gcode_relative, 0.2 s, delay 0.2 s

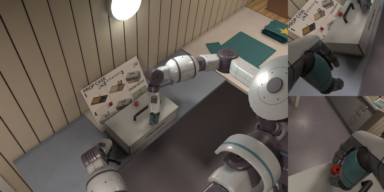R 618 133 933, 0 2 -100, -66 75 2, 31, tips 21 32 153, 30 83 154, 5 83 154. L 591 493 969, 1 0 -100, -71 70 -1, 34, tips 21 -31 154, 30 -85 155, 6 -86 155. Base. Camera -3 802 2230, 46 -44 -77, -68 -73 0

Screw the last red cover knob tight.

T1 G91 G1 X0.7 Y0.1 Z-0.6 A0.1 B-0.1 C-0.9 S28.4
T1 M100 (thumb) -0.2 3.0 0.0
T1 M100 (index) 0.0 -1.5 0.0
T1 M100 (middle) 0.5 -3.1 0.0
T2 G91 G1 X0.0 Y0.0 Z0.0 A0.0 B0.0 C0.0 S33.9
